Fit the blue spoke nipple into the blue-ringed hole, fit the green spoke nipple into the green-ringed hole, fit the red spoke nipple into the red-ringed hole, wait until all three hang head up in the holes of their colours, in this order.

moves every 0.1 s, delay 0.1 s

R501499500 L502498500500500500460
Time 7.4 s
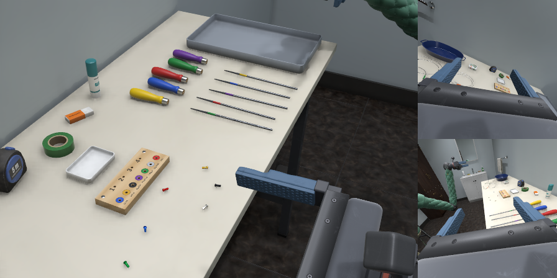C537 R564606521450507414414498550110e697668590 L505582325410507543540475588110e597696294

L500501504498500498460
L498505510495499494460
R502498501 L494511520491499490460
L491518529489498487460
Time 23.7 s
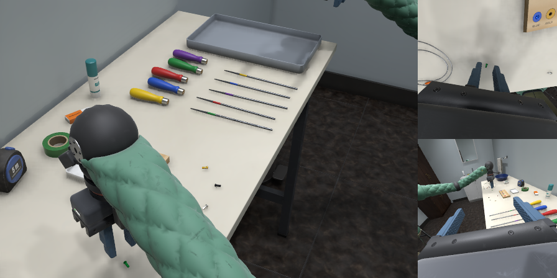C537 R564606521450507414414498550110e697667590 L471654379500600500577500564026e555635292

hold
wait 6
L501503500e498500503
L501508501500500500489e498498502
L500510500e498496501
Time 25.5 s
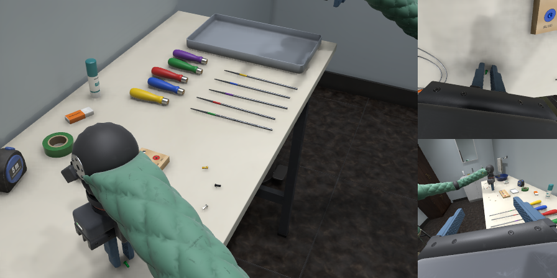C537 R564606521450507414414498550110e697667590 L471661379501600500577500564015e556632290

L501499501
L501500501
hold
L501500500500500501497
hold
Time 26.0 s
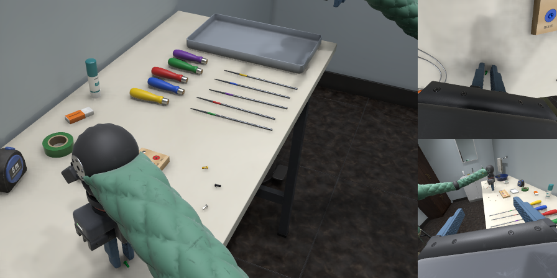C537 R564606521450507414414498550110e697667590 L471662379500600500577500564015e556632290

hold
L501498500500500500497
hold
L501498500500500500497
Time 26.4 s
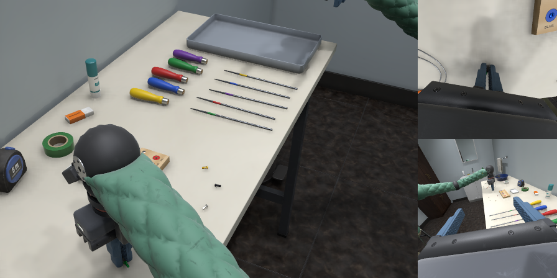C537 R564606521450507414414498550110e697667590 L471662379500600500577500564008e556632289

hold
hold
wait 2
L502491505500500500490
L502483511502499502500
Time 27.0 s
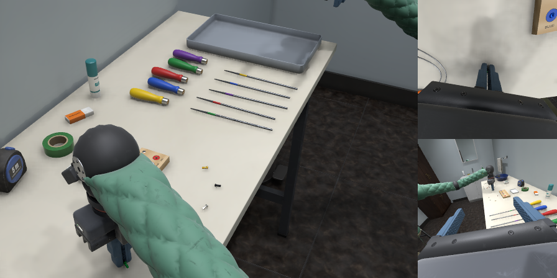C537 R564606521450507414414498550110e697667590 L471662379500600500577500564005e556632290

L501479520506498506500
L501480527511497510500
L502484531513497512500
L503487533514497513500
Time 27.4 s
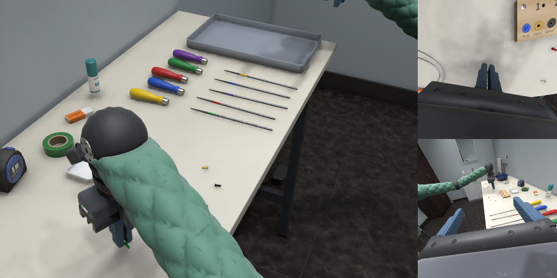C537 R564606521450507414414498550110e697667590 L471655388491599510574500567005e556633290

L503489534514497513500
L502491533514497513500
L502492533514497513500
L502495532514497513500
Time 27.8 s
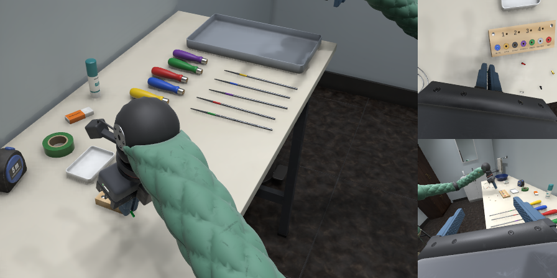C537 R564606521450507414414498550110e697667590 L472651401472592528571500570005e559636288

L502495532513497514500
L502496532513497514500
L503497531513497514500
L503498531513497514500
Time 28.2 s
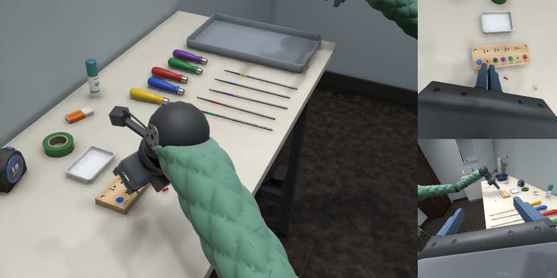C537 R564606521450507414414498550110e697667590 L472650415455579542568500573005e561642288

L503499530512497514500
L502501528512497514500
L502503524511497514500
L502504519510498512500
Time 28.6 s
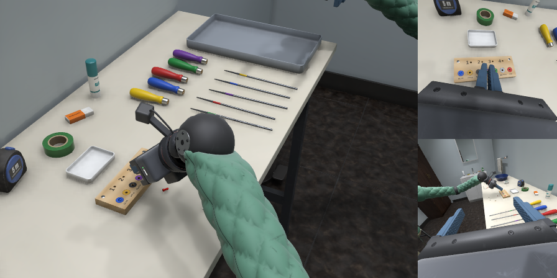C537 R564606521450507414414498550110e697667590 L473651426439560552565500576005e563651290

L503504513507498509500
L502505508505499506500
hold
hold
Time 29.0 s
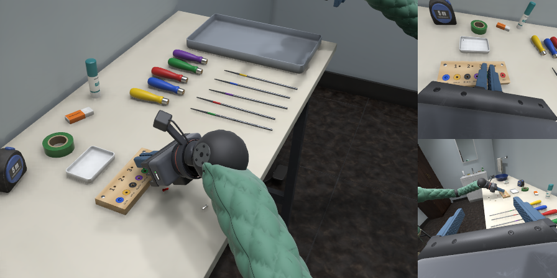C537 R564606521450507414414498550110e697667590 L473653431432548555563500577005e565657291

hold
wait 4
L500499499
hold
hold
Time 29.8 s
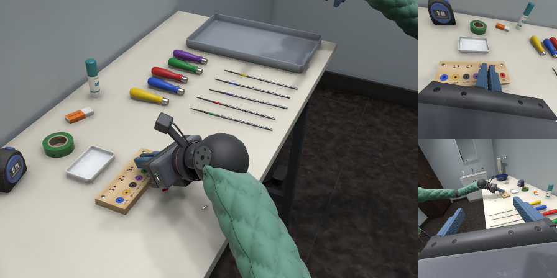C537 R564606521450507414414498550110e697667590 L473653431432548556563500577005e565657291

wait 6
L502499500
L503500501
L503501501
L502501501
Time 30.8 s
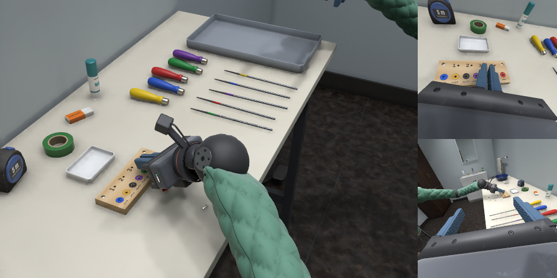C537 R564606521450507414414498550110e697667590 L474654431432548555563500577005e565657291

hold
L501499501
L500499501
hold
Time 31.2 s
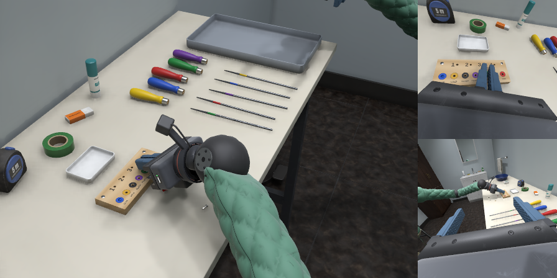C537 R564606521450507414414498550110e697667590 L474655432432548556563500577005e565658292

L500499500
hold
Le497499503
L501499499
hold
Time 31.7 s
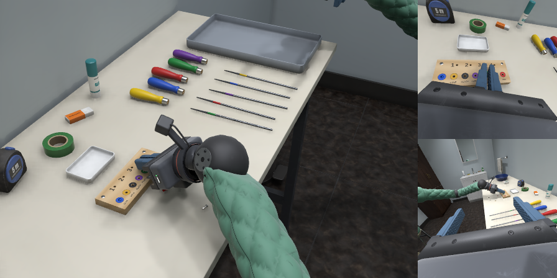C537 R564606521450507414414498550110e697668590 L473655432432548555563500577005e565657291

L501499500
L501499500
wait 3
L502499499501500501500
L503499498502500502500
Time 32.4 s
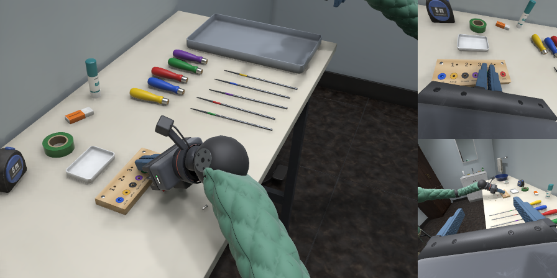C537 R564606521450507414414498550110e697668590 L473655432432548556563500577005e566657291

L504499497502500503500
L504499497502500503500
L504499498502500503500
L503500499502500503500
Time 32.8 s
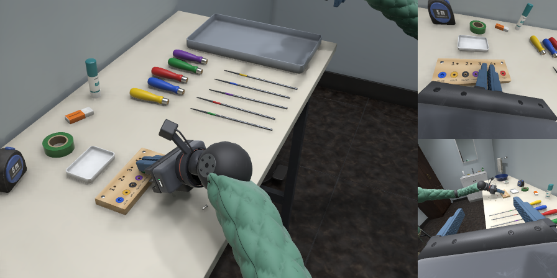C537 R564606521450507414414498550110e697668590 L474655431430543557563500577005e568659289

hold
hold
L501499500
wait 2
L501499500500500500514
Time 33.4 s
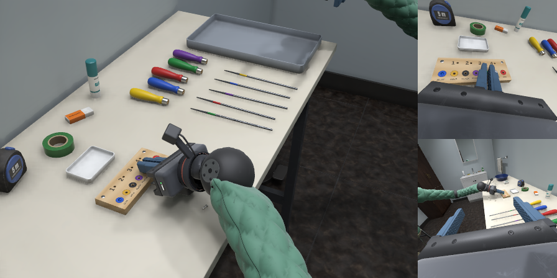C537 R564606521450507414414498550110e697668590 L474655431429541558563500577005e568660289

L501499500500500500510
hold
hold
hold
hold
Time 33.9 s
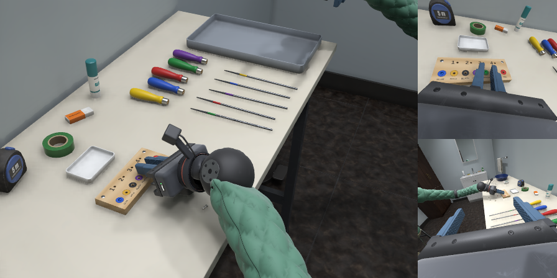C537 R564606521450507414414498550110e697668590 L474656431429541558563500577015e568660289

hold
hold
L502492499500498499500
L503487498498496498512
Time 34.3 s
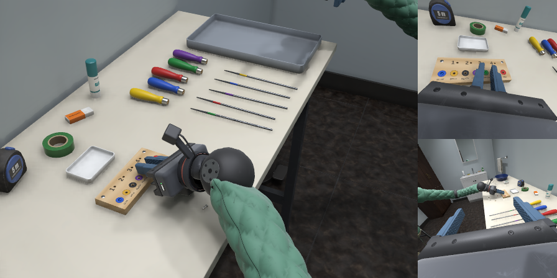C537 R564606521450507414414498550110e697668590 L474655431429541557563500578015e568660289

L503485497496492495500
L503489496494488491500
L504492496493486489500
L504492496493485489500
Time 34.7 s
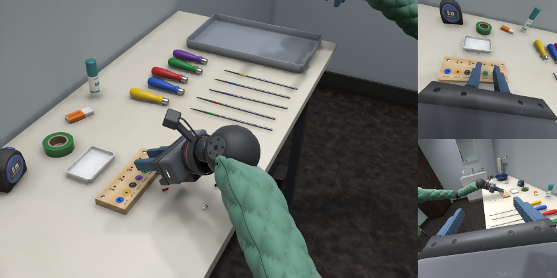C537 R564606521450507414414498550110e697668590 L475651429427553543551500586027e563659295

L504493496494485489500
L504494495495485488500
L504495495496485488500
L504496495496485488500e483496527
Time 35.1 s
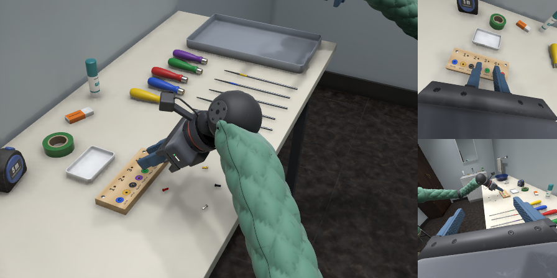C537 R564606521450507414414498550110e697668590 L477649428430567524532500595027e557658305

L504496495496485487500
L504496495497486487500
L504497496498486488500e486491522
L504498495498486488500e485482516
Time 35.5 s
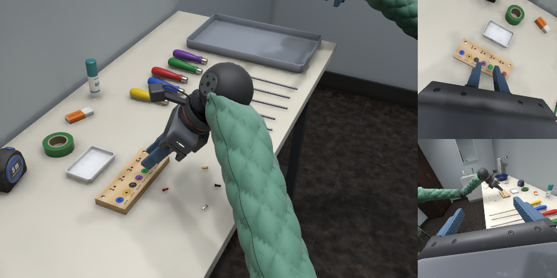C537 R564606521450507414414498550110e697667590 L478648426440579507512500599027e551655314

L504497494499486487500e485478512
L504498494500486487500e487480511
L504498494501485487500e488480510
L505499495501485487500e489480509
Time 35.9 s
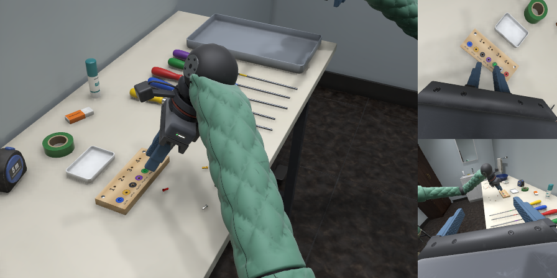C537 R564606521450507414414498550110e697667590 L479648424455589496491500600027e546646317

L504500494502485487500e491483507
L504500494503486488500e493485505
L504501494504486488500e494486504
L504501495504486488500e495486502
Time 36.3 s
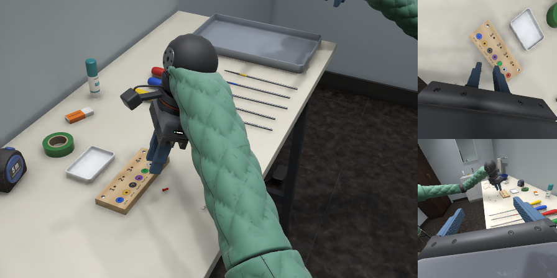C537 R564606521450507414414498550110e697667590 L481649422472596492471500596027e543639317

L505502495505485488500e495487503
L505503495505486488500e497489500
L504504494506486488500e498489497
L504505495506486489500e499490496
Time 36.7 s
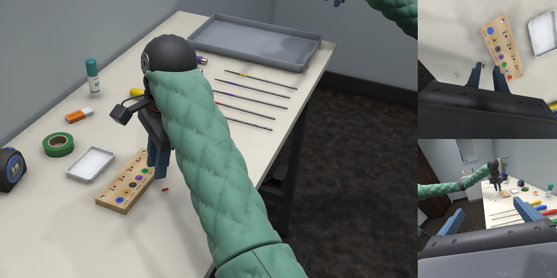C537 R564606521450507414414498550110e697667590 L482651420490599495452500588027e543633315

L503507496505488492500e500494496
L503508498504492495500e501498497
L502505498503496497500e500501501
Le499502504
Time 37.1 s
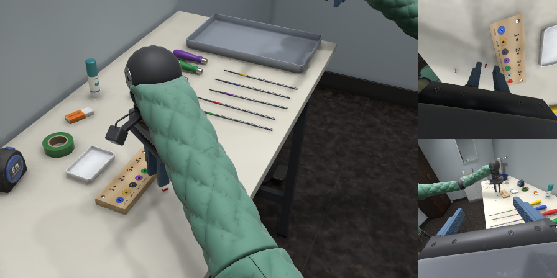C537 R564606521450507414414498550110e697667590 L483654419500600500441500581027e543631312

L501499500
hold
hold
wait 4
L501498500500500500489
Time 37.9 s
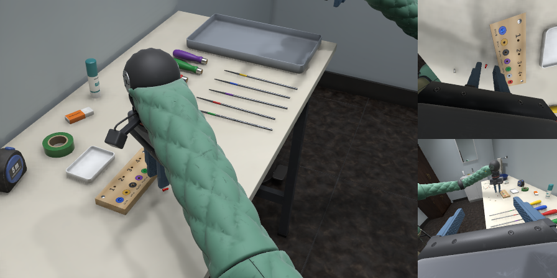C537 R564606521450507414414498550110e697667590 L483654419500600500441500581027e543631312

hold
hold
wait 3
L501499500
L502503500e498500504
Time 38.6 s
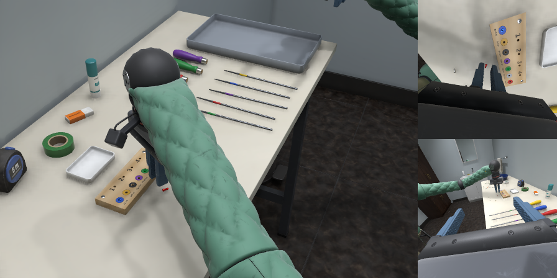C537 R564606521450507414414498550110e697667590 L483654419500600500441500581016e543631312

L502508499500501500500e499498501
L502512499e499496500
L501511499e499497501
L501509499e499499502
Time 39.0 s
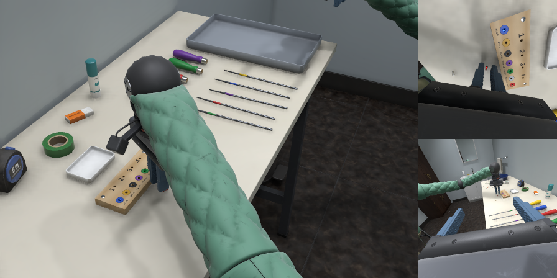C537 R564606521450507414414498550110e697667590 L483659419500600500442500582016e544629310

L500505500
L501504500
L501503500
L501501499
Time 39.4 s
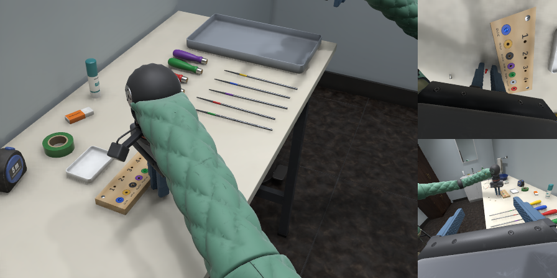C537 R564606521450507414414498550110e697667590 L483661419500600500442500581016e544629310

hold
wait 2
L500499500
L500500500
L501501500
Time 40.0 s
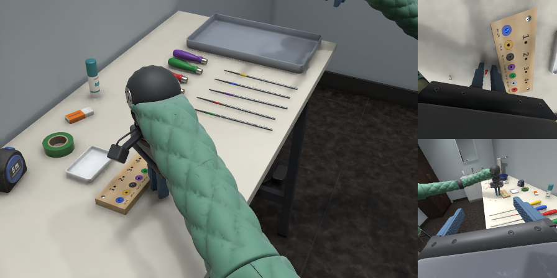C537 R564606521450507414414498550110e697667590 L483662419500600500442500581016e544629310

L501501500500500500497
hold
hold
L501499500500500500497
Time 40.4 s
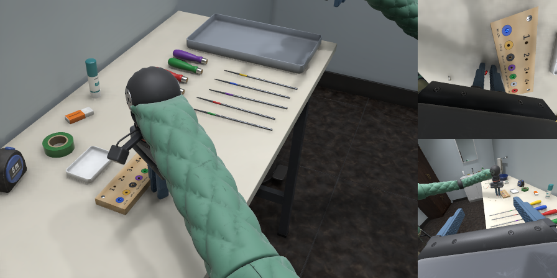C537 R564606521450507414414498550110e697667590 L483662419500600500442500581012e544629310

hold
L501499500500500500497
hold
hold
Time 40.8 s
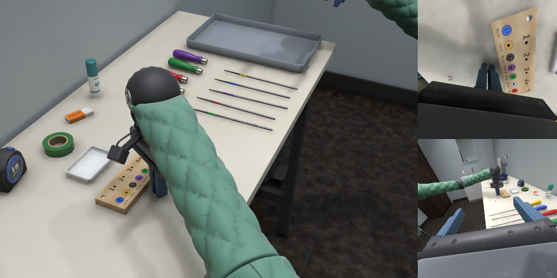C537 R564606521450507414414498550110e697667590 L483662419500600500442500581005e544629310

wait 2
L500491501499501501490
L500483504498503503500
L499479507496507507500
L498483509494511510500
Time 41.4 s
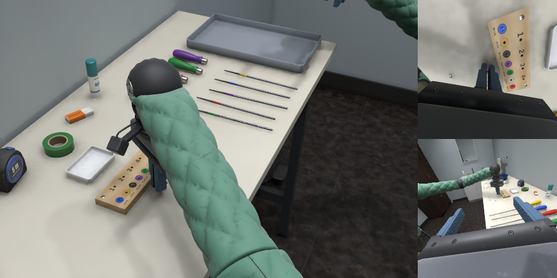C537 R564606521450507414414498550110e697667590 L483657420496600497446500584005e543627312

L497487510493513512500
L498489511494513512500
L498491511494513513500
L497491510495513513500
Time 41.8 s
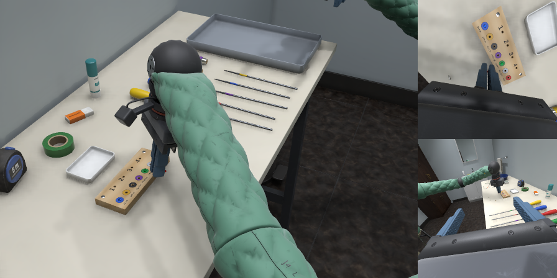C537 R564606521450507414414498550110e697667590 L481653425475596490464500593005e541624315

L498493510496514514500
L498494510496514514500
L498495510497513514500
L498495510498513514500
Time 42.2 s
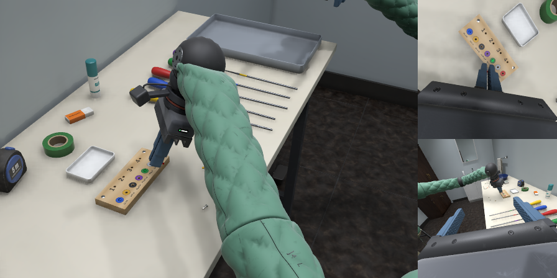C537 R564606521450507414414498550110e697667590 L480651429457590492481500598005e541622315

L498496510498514514500
L499496510499514514500
L499497511500514515500
L499498510500513515500
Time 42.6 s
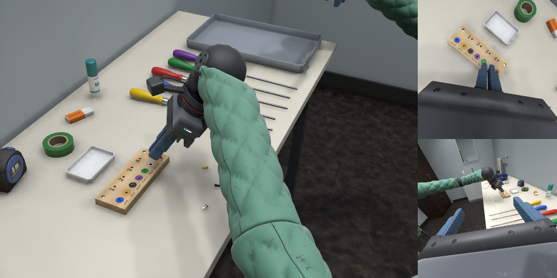C537 R564606521450507414414498550110e697667590 L479650434439579500501500600005e542622312

L498499509501513514500
L498499509502513514500
L499501508503514514500
L500502508503514514500e507505488
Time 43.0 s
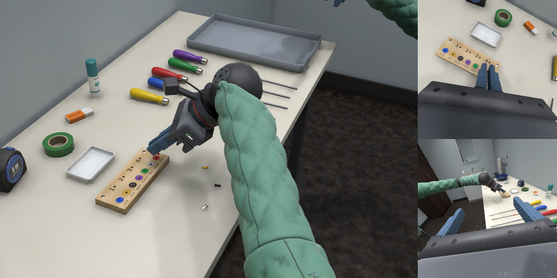C537 R564606521450507414414498550110e697667590 L478651438426566514519500598005e545624307

L499502507504513514500
L500502507504512513500
L500505504503510510500
L501506503502507507500
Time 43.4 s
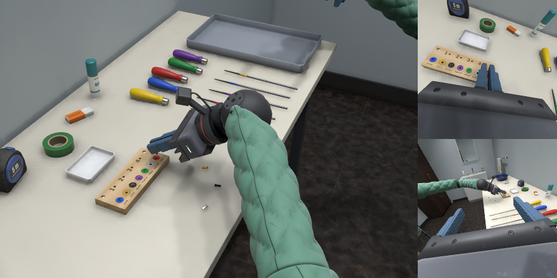C537 R564606521450507414414498550110e697667590 L478653440420551530535500594005e548626300

hold
L501500500501501501500
L501498500
hold
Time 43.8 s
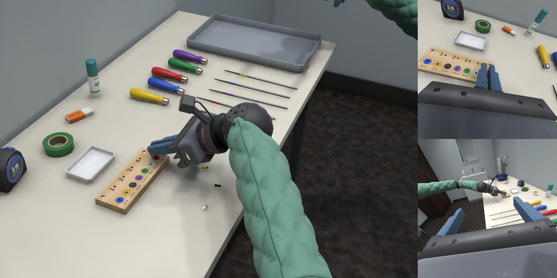C537 R564606521450507414414498550110e697667590 L478654441419549533538500593005e549627299

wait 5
L501499500
L501500500
L500502500
L500502500
L500501500
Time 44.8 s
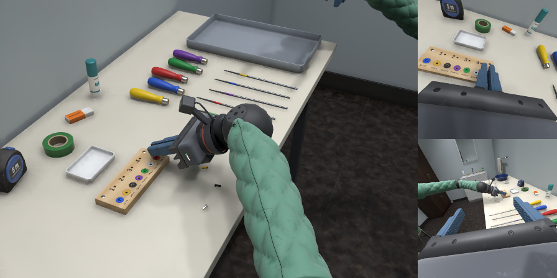C537 R564606521450507414414498550110e697667590 L478655441419549533538500593005e549628299

L500500500
hold
hold
L500499500
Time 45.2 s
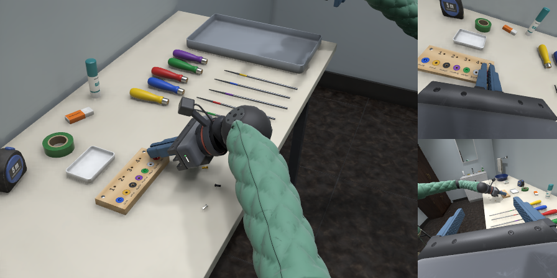C537 R564606521450507414414498550110e697667590 L478655441419549533538500593005e549628299

hold
L500499500
hold
L501500500
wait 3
L502500500500500501500
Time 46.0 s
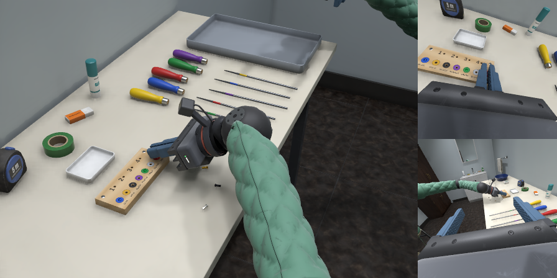C537 R564606521450507414414498550110e697668590 L478655441419548533538500593005e549628299

L503500500501500502500
L503500499501500503500
L504500499501501503500e500501501
L505500500501501502500e496485501
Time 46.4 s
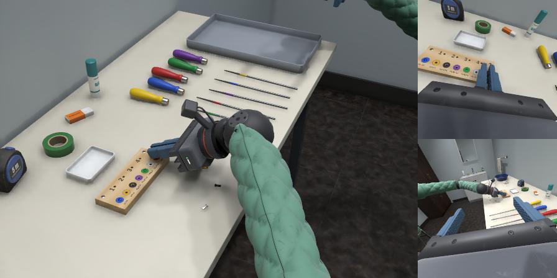C537 R564606521450507414414498550110e697667590 L478655441417544534538501593005e550629299

L504500500501500501500e492467502
L503499502e489457506
L503499503500501500500e489452509
L502498501500501500500e490451511
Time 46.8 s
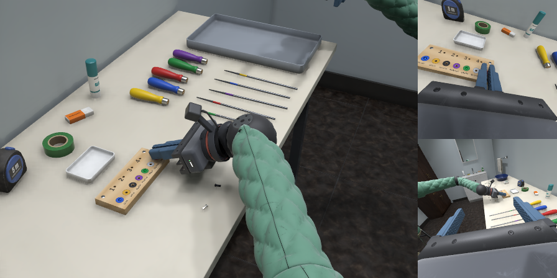C537 R564606521450507414414498550110e697667590 L479656441416543534538501593005e547613299

L501498499e493464509
L501498499500500500500
hold
hold
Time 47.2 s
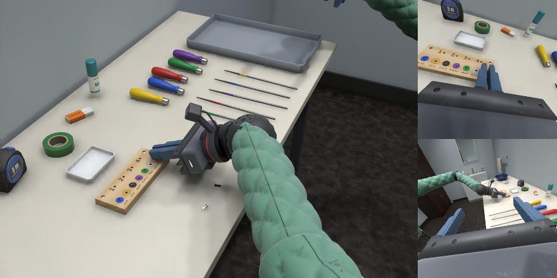C537 R564606521450507414414498550110e696668591 L479656441416543534538501592005e546604300

hold
hold
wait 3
L501498498
hold
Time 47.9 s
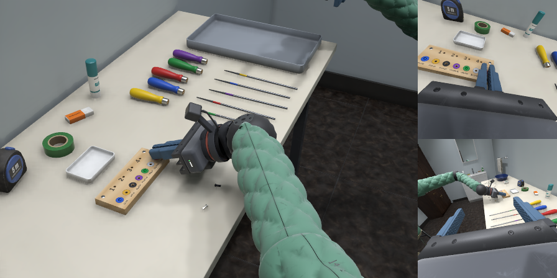C537 R564606521450507414414498550110e697668591 L479656441416543535538500592005e546604300

hold
L501499499500499500514
L501498499500500500509
hold
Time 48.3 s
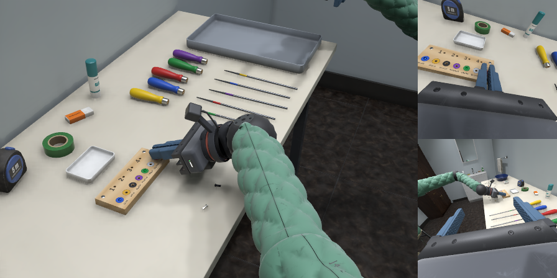C537 R564606521450507414414498550110e696668591 L479656441416543534538500592017e546604300

hold
hold
L501499500
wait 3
L502490499
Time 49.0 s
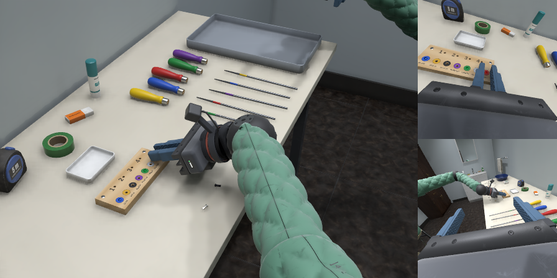C537 R564606521450507414414498550110e697668591 L479656440416543535538500592014e546604300

L504482499499499499540
L506476498498500496540
L509475497497500492540e500483501
L511475495496500489523e500478502
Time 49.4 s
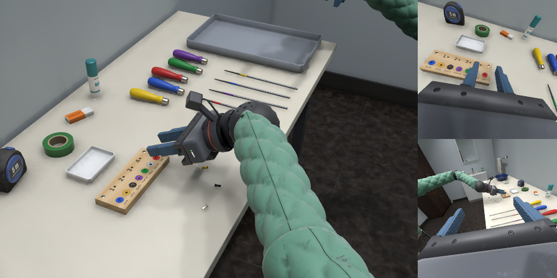C537 R564606521450507414414498550110e696668591 L481647439420550533538500592060e547599299

L514475495494500486500e500475502
L515477494494500485500e500478503
L516481493493500484500e499481506
R501498500 L515483494494500484500e498483508
